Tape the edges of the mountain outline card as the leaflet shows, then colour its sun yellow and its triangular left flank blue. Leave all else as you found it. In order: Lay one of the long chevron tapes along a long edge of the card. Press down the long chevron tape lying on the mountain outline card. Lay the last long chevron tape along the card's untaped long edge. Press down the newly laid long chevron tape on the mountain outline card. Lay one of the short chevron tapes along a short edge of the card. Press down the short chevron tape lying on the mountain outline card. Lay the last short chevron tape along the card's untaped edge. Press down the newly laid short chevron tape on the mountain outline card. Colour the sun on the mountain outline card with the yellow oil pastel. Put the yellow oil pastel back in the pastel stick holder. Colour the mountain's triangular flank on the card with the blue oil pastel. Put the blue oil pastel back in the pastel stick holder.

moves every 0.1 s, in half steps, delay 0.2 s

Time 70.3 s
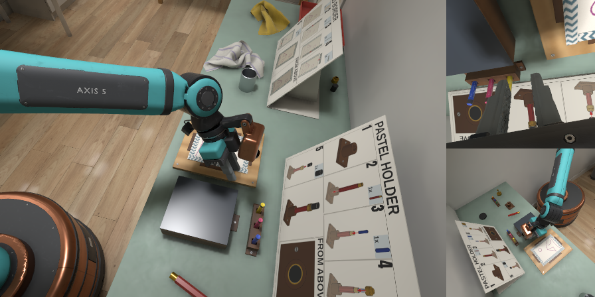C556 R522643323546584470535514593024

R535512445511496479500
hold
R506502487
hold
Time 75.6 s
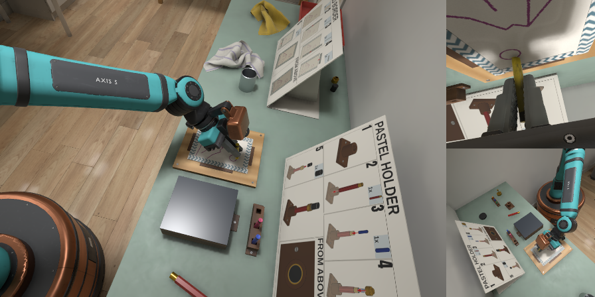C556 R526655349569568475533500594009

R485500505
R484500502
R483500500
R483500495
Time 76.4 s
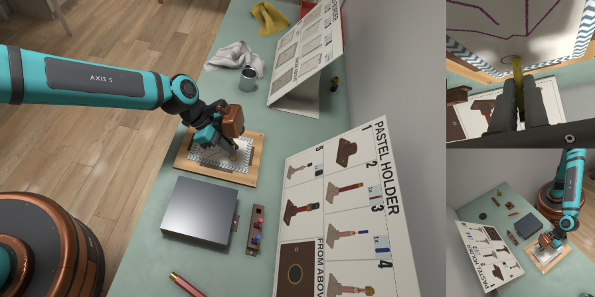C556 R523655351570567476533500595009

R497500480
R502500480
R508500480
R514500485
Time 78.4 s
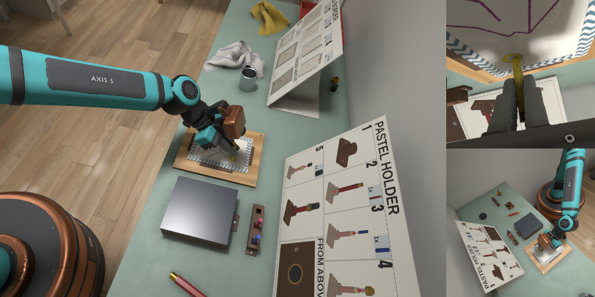C556 R523655350570568476533500594009

R505500483
R510500486
R514500493
R516500499
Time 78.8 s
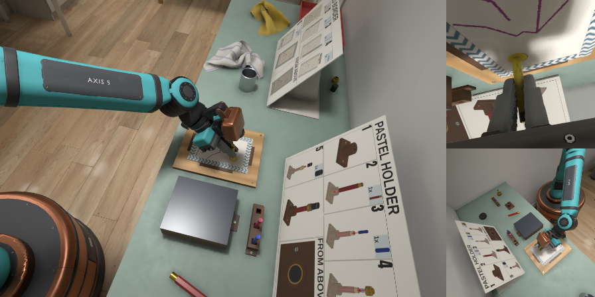C556 R523655348569568476533500595009

R513500506
R508500512
R500500513
R494500513
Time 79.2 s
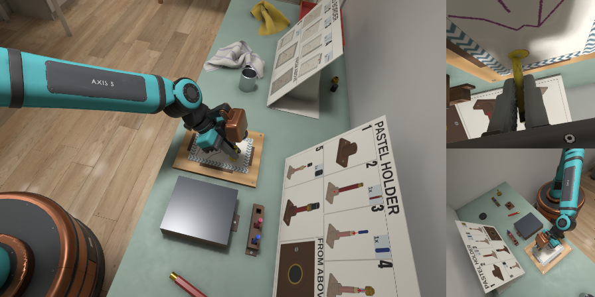C556 R525655348569568476533500594009

R488500508
R486500503
R487500498
R489500493
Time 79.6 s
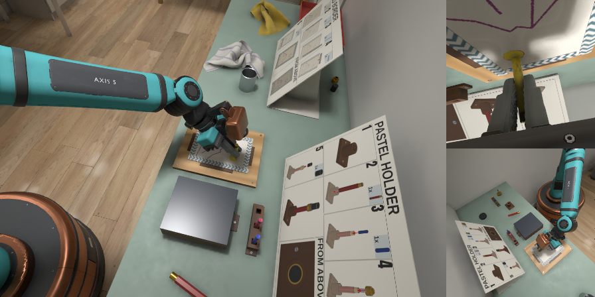C556 R525655349570567475533501594009

R493500492
R497500491
R502500493
R506498494
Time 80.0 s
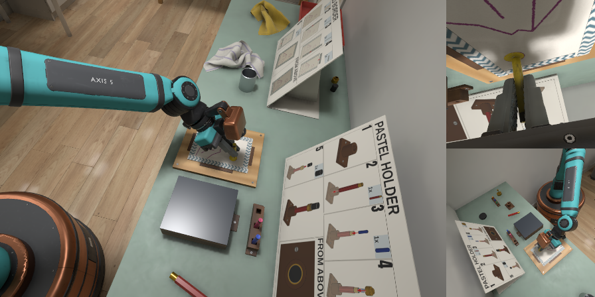C556 R524655349570568476533500594009

R507482495
R507462489
R510446467501500502500
R512438438
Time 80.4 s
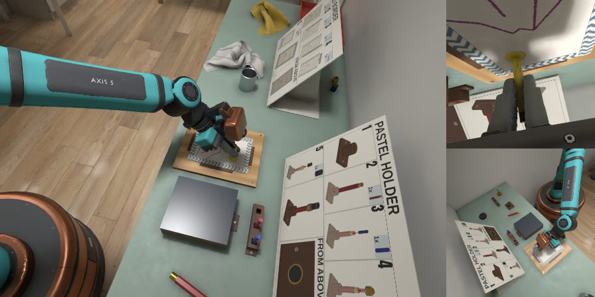C556 R524655349569568476533500594009

R523446407502500506500
R528456386502500506500
R531464377503500508500
R531470375502500506500
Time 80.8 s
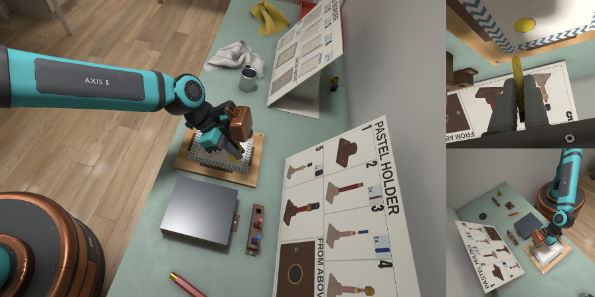C556 R527647341568569476533500594009

R527472389502500506500
R522476406
R514482438
hold
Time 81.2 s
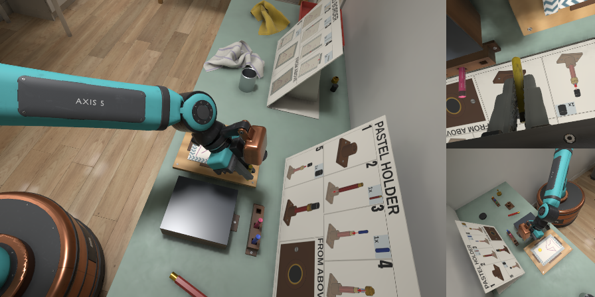C556 R532643323565572477533500595009

hold
hold
hold
R507498483493500498500
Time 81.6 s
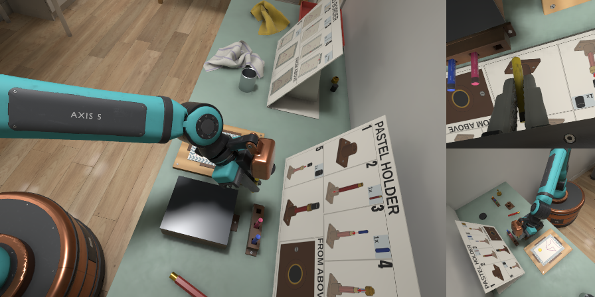C556 R534641316565573478533500595009

R517502469485502494500
R525516457478502493500
R527532455475502490500
R521540463478500491500
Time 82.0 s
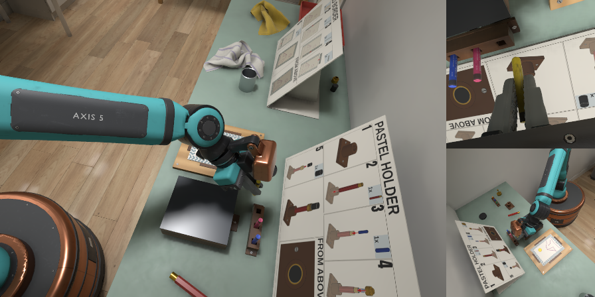C556 R535641313566571475533504594009

R513542472485500493500
R507540483
R501536491
R499526496
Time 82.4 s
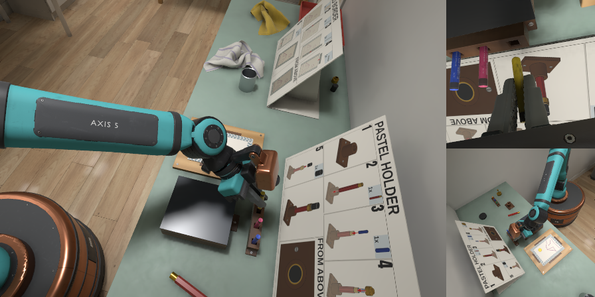C556 R539648308568565467534512593009

R498518501
R495510504
R494506506
R496506501506500504500
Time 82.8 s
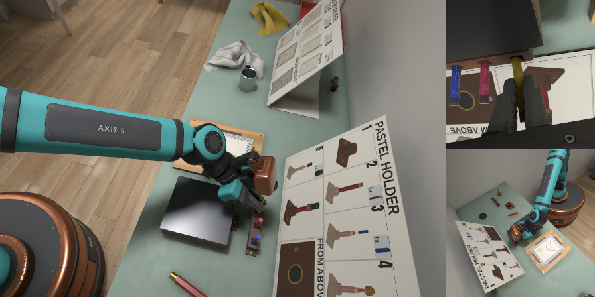C556 R539652307569564466534513593009

R500508494513500508500
R501516491522500513500
R502520489527500516500
R502520493524500515500
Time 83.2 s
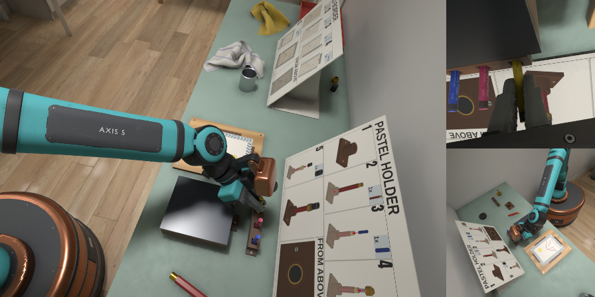C556 R539654307567567468534510594009

R502518493519500512500
hold
R499504498506500504500
hold
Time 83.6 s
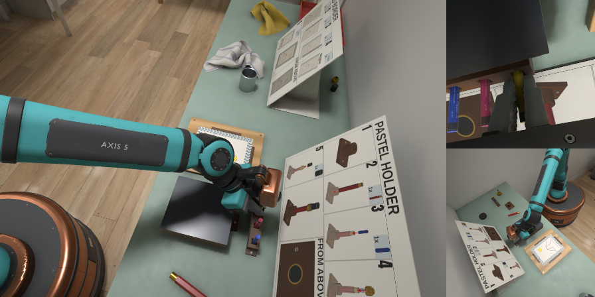C556 R539657307562575477533501594009

hold
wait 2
R497498499500500500515
hold
hold
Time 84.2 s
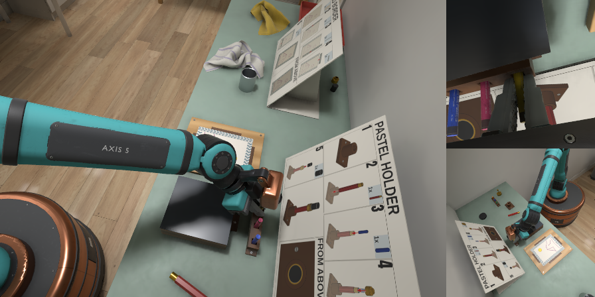C556 R539657306561576478533500594009

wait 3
R484480503
R470464506
R449442499
R436430482
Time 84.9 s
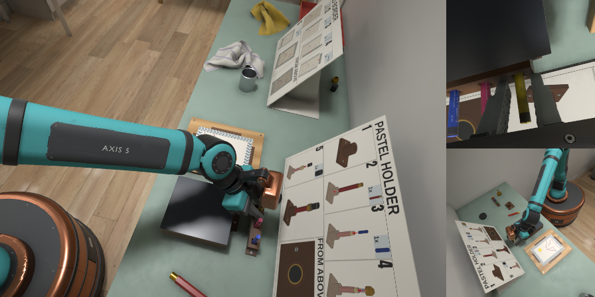C556 R539657306561576478533500594024

R438440445503500501500
R449462414
R464482402
R473492410
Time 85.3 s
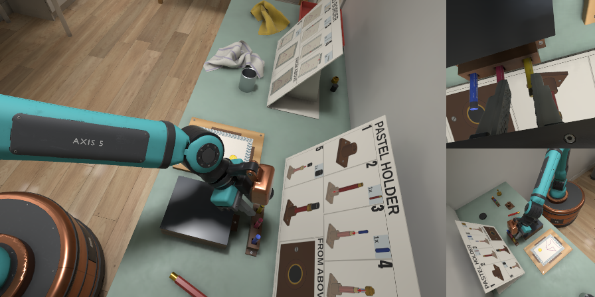C556 R531649305561576478533500594024

R481496439
hold
R495496485
hold
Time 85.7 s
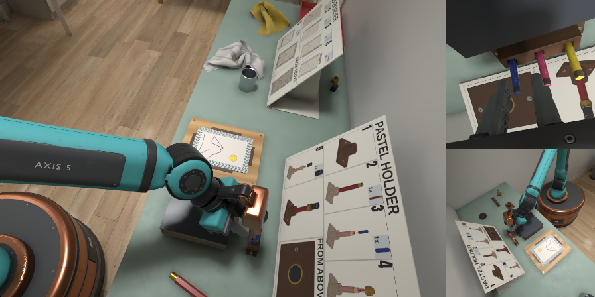C556 R527647291561577479533499594024

hold
hold
R509510497
R521524493
R532538489
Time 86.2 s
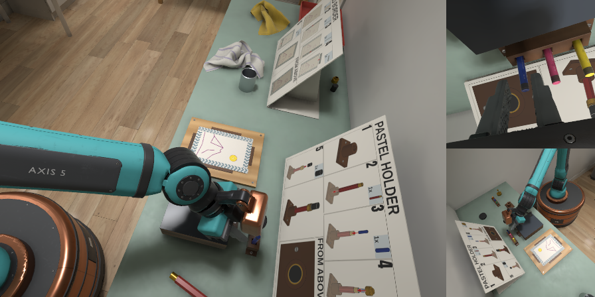C556 R526647290561577479533500594024

R536544487
R534540488
R528534488
R520524491
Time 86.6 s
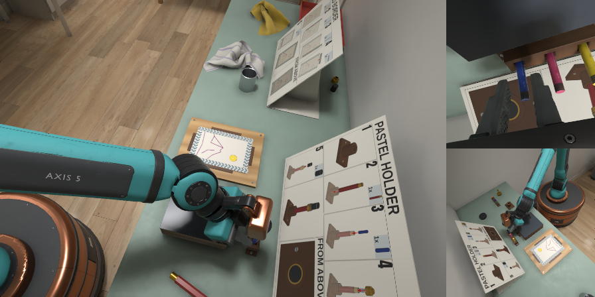C556 R529651289560577479533500594024

R513516493
R507508495
hold
hold
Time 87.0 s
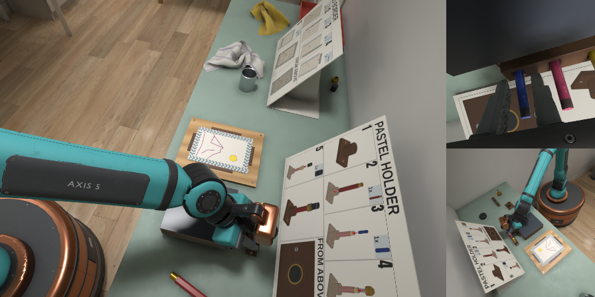C556 R534657287561577479533500594024

R497498499498500501476
hold
hold
hold
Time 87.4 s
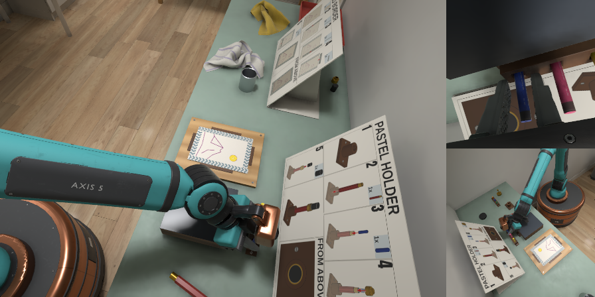C556 R535657287561577479533500594021

R499496498
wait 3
R497478499
R497456499
R497422499
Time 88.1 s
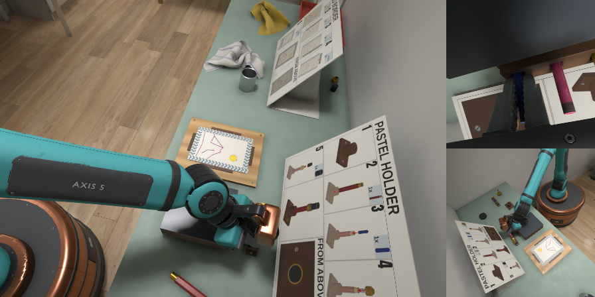C556 R535657287560577479533501594009

R497398503501500497500
R491394529
R481406560501500496500
R472438595498500494500
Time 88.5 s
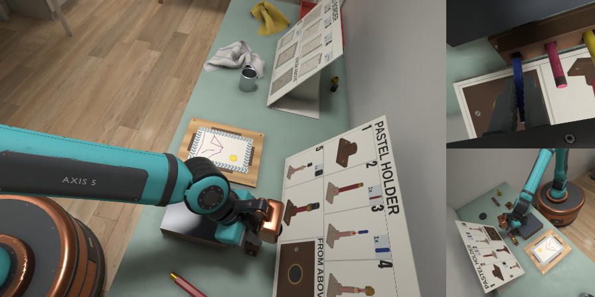C556 R535649287560577478533501594009

R464470621498500494500
R460496635498500494500
R458506640497500492500
R455510643497500492500
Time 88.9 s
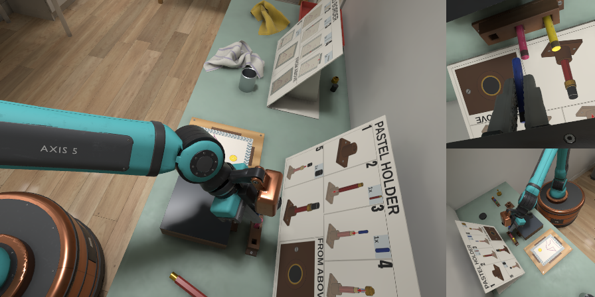C556 R532638298562575478533500594009

R455510643497500492500
R455510643499500492500
R457514643
R459522642499498492500
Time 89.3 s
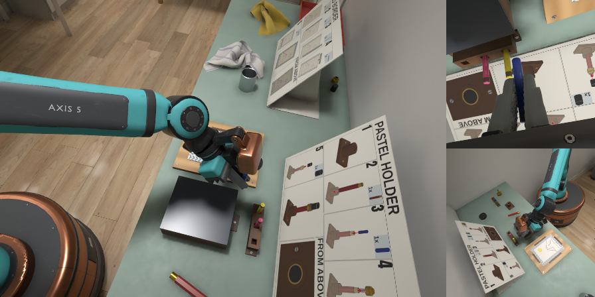C556 R525639320565572477533501594009

R461534639
R464544632498498494500
R467550618499500496500
R475554587
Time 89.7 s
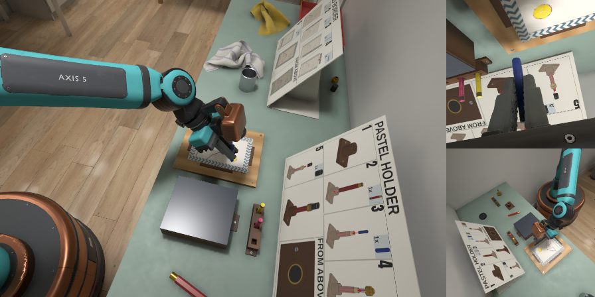C556 R519642342568570476533500594009

R482552557
R489542529
R494530513
R497518503
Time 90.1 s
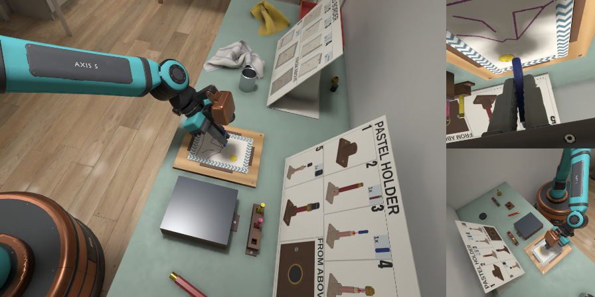C556 R516651357569568475533500594009

R498508501
hold
hold
R490500501
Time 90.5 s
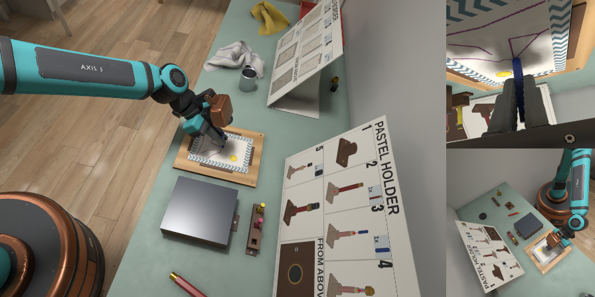C556 R515655359569568476533500594009

R482500502
R483500506
R490500508
R500500511
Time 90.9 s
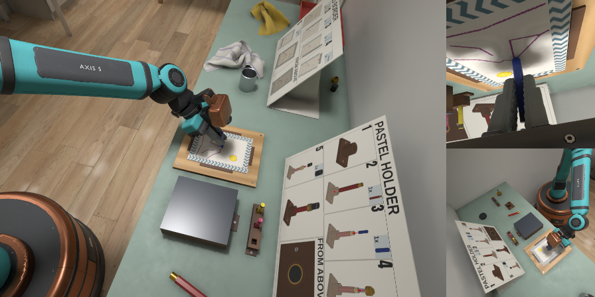C556 R514655359569568476533500594009

R504500511
R499500515
R491500516
R490500508
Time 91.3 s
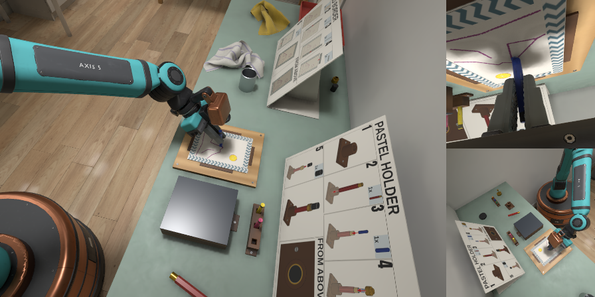C556 R514655361569569475533501594009

R492500494
R496500482
R496500476
R491500482
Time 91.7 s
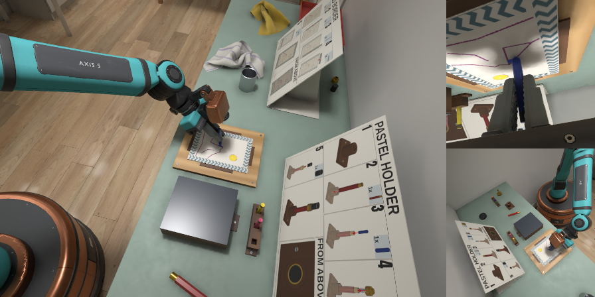C556 R513655362569568476533500594009

R487500494
R489500504
R493500511
R500500513
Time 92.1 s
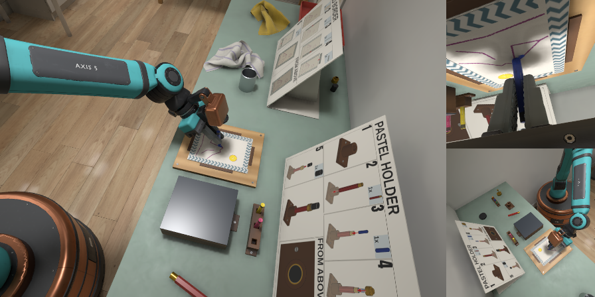C556 R512655360569568476533500594009

R505500513
R507500513
R507500514
R500500517
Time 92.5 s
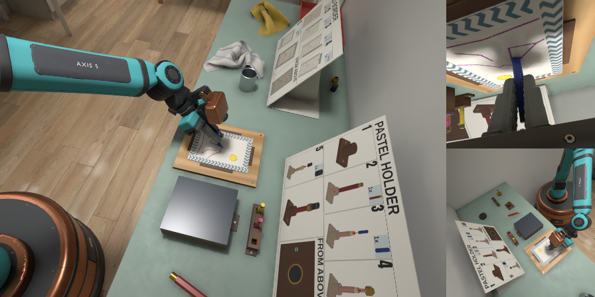C556 R512655361568568475534501594009

R491500516
R488500508
R489500498
R493502486
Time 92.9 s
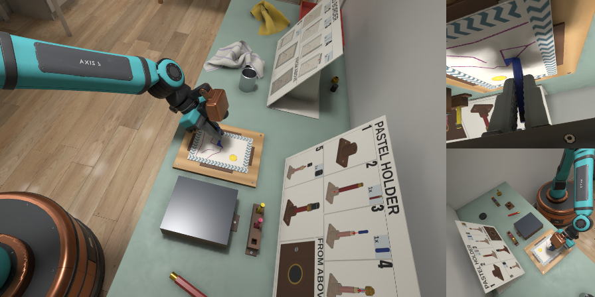C556 R512655364569568475534501594009

R495500479
R495500474
R496500476
R490500484
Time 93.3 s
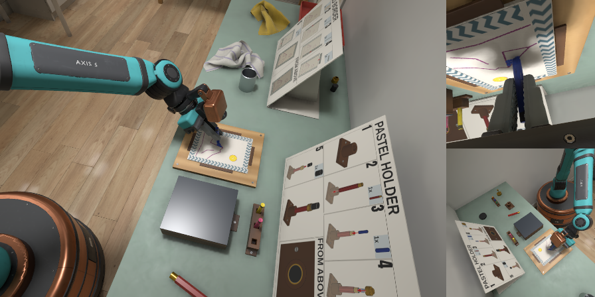C556 R511655363569568476533499594009

R486500496
R487500507
R494500513
R502502516
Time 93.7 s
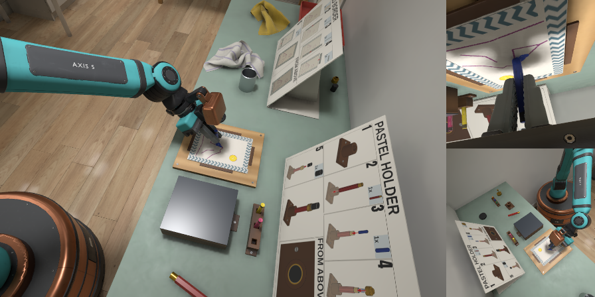C556 R510655361569568476533500594009

R507502519
R509502520
R509502520
R502502523
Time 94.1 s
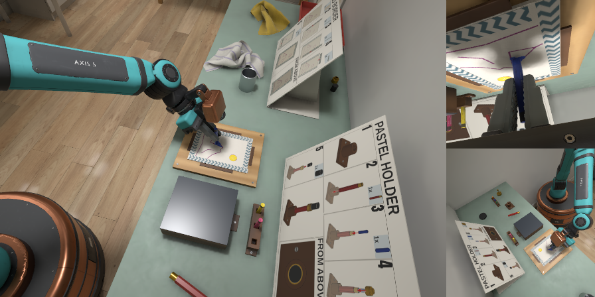C556 R510655362568569475534501594009

R493500522
R490500512
R489500500
R492500488
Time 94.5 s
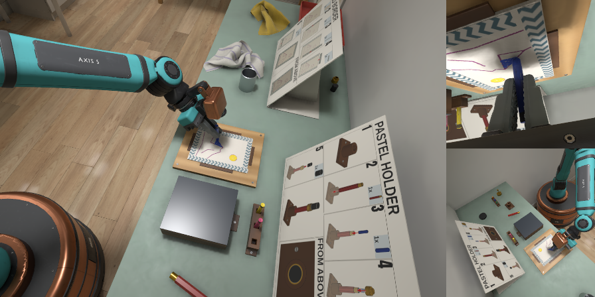C556 R511655366569568474534501594009

R493500481
R494500477
R495500474
R497500473
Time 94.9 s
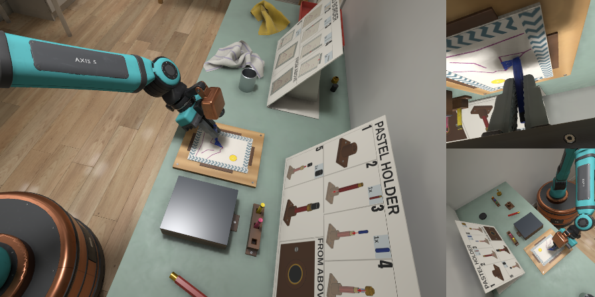C556 R510655365569568476533499594009

R496500476
R491500486
R485500499
R487500507
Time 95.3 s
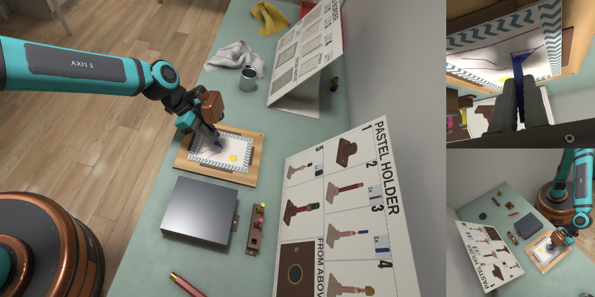C556 R509655362569569476533500594009

R492502513
R500502517
R505502520
R507502521
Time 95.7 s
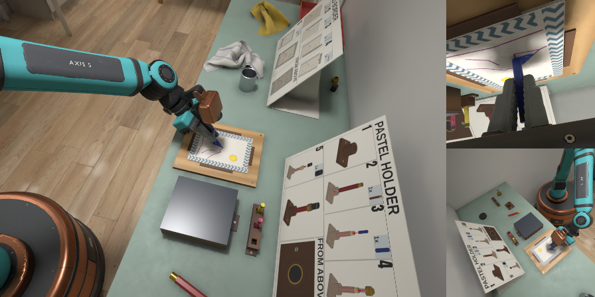C556 R508655362569568475534501594009

R509502520
R511502519
R509502520
R505502520
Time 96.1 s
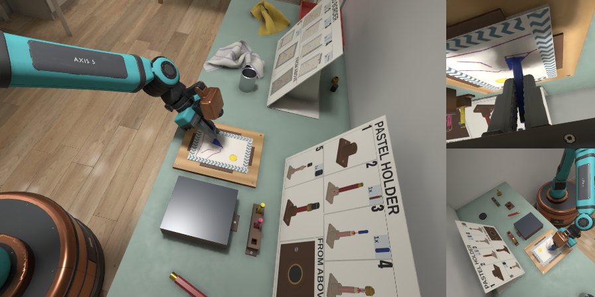C556 R509655365568568475534501594009

R496502518
R493502509
R491502499
R492500488
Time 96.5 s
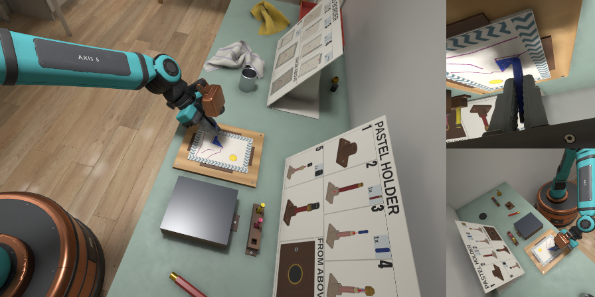C556 R510655367569568474534501594008

R491500482
R490500478
R491500475
R491500475
